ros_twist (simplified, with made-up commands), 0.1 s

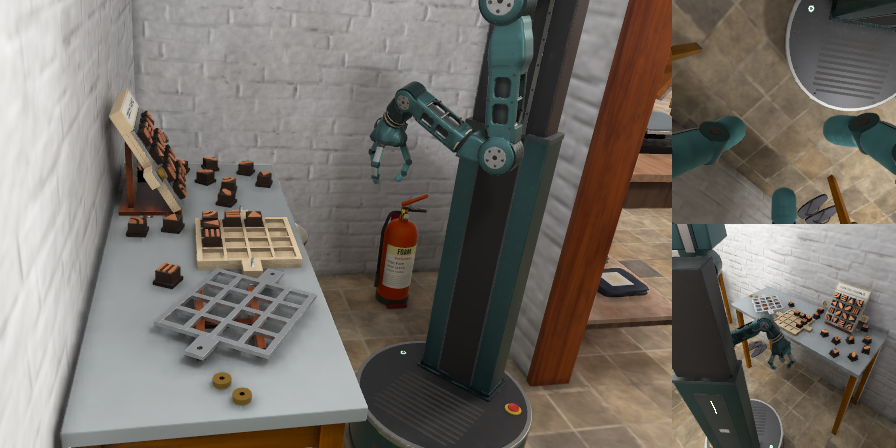R 75 -260 83, 0 0 -100, 36 93 0, 61, tips 0 -38 153, 34 19 152, -34 20 153. Base. Camera 1443 585 637, -74 -54 -41, -62 78 9

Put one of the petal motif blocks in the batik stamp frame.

twist: {linear: {x: 0.000, y: 0.000, z: 0.000}, angular: {x: 0.00, y: 0.00, z: 0.00}}
gripper: {position: 0.061}
thumb: {thumb_x: 0.000, thumb_y: 0.000, thumb_z: 0.000}
index: {index_x: 0.000, index_y: 0.000, index_z: 0.000}
middle: {middle_x: 0.000, middle_y: 0.000, middle_z: 0.000}
cmd_vel: {linear: {x: 0.054, y: -0.001}, angular: {z: -0.23}}
